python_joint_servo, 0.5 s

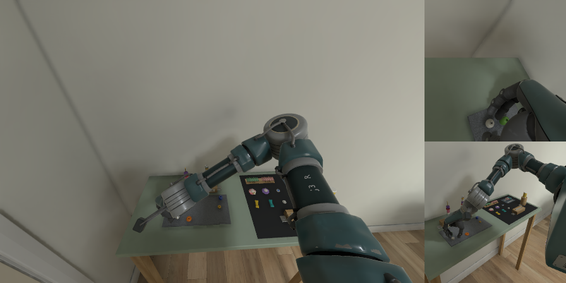R joints 104 32 -121 121 46 -56 88, 483 3 52, 0 -1 -100, 94 35 -1, 25, tips 15 27 124, 24 67 126, 6 67 125, -10 40 66, -22 39 60. Torso joints 629. Base. Camera 137 -37 573, 79 -32 -53, -38 -93 0
arm.servo_j([1.811, 0.550, -2.112, 2.115, 0.809, -0.977, 1.534])
arm.gripper.move(0.025)
arm.move_thumb(0.015, 0.027, 0.124)
arm.move_index(0.024, 0.067, 0.126)
arm.move_middle(0.006, 0.067, 0.125)
arm.move_ring(-0.010, 0.040, 0.066)
arm.move_little(-0.022, 0.039, 0.060)
torso.move(0.629)
base.move(0.000, 0.000, 0.000)

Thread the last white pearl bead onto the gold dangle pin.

arm.servo_j([1.781, 0.556, -2.120, 2.079, 0.779, -0.945, 1.520])
arm.move_thumb(0.015, 0.026, 0.124)
arm.move_index(0.024, 0.066, 0.125)
arm.move_little(-0.021, 0.039, 0.060)
